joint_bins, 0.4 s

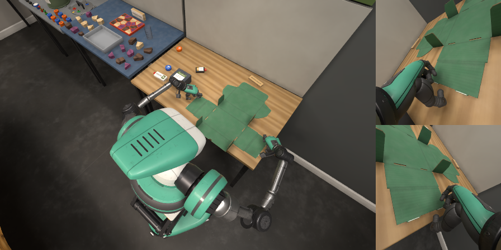R joints 30 48 -14 94 75 -64 -35, 560 -282 13, 10 9 -99, 71 69 13, 26, tips 16 18 107, 16 75 108, 6 44 75, -10 41 66, -22 39 60. L joints 34 52 -21 92 79 -62 -35, 562 285 11, 8 -8 -99, -70 71 -11, 26, tips 16 -19 106, 16 -75 107, 6 -44 74, -10 -40 66, -21 -39 59. Torso joints 206. Base. Camera -65 -254 1124, 34 34 -88, 65 -76 -4

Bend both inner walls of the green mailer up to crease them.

125 127 126 132 124 131 131 69 128 128 128 128 128 128 128 128 128 128 128 128 128 128 128 127 126 127 126 127 130 125 68 128 128 128 128 128 128 128 128 128 128 128 128 128 128 128 128 128 128 128
